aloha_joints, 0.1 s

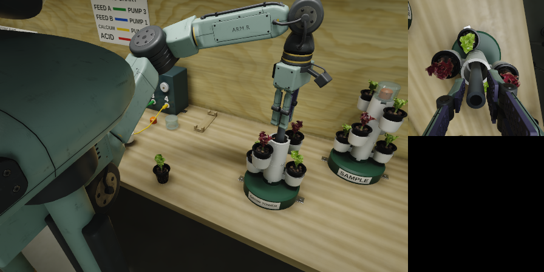R joints -4 119 77 87 -119 -103 -152, 572 -361 267, 0 0 -100, -89 46 0, 30. Torso joints 598. Base. Camera -35 -355 606, 77 28 -57, 33 -94 -1
[-0.063, 2.075, 1.347, 1.514, -2.074, -1.796, -2.660, 0.25, 0.598, 0.000, 0.000, 0.000]

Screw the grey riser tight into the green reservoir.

[-0.067, 2.085, 1.358, 1.515, -2.085, -1.783, -2.766, 0.25, 0.598, 0.000, 0.000, 0.000]
